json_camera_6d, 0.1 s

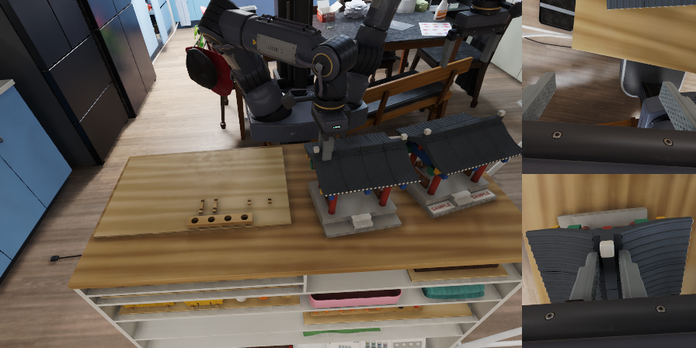R 153 -54 700, 8 73 68, -13 -67 73, 20. L 564 -316 811, 8 73 68, -99 15 -5, 110. Base. Camera 650, -8 -73 -68
{"right": {"position": [0.153, -0.054, 0.700], "rotation": [-0.989, 0.143, -0.043, -0.129, -0.668, 0.733], "gripper": 0.020}, "left": {"position": [0.564, -0.316, 0.811], "rotation": [0.140, 0.668, -0.731, -0.987, 0.151, -0.052], "gripper": 0.110}, "base": [0.000, 0.000, 0.000]}

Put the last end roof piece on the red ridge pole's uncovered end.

{"right": {"position": [0.152, -0.060, 0.695], "rotation": [-0.989, 0.143, -0.044, -0.129, -0.672, 0.729], "gripper": 0.020}, "left": {"position": [0.564, -0.316, 0.811], "rotation": [0.140, 0.667, -0.731, -0.987, 0.151, -0.051], "gripper": 0.110}, "base": [0.000, 0.000, 0.000]}
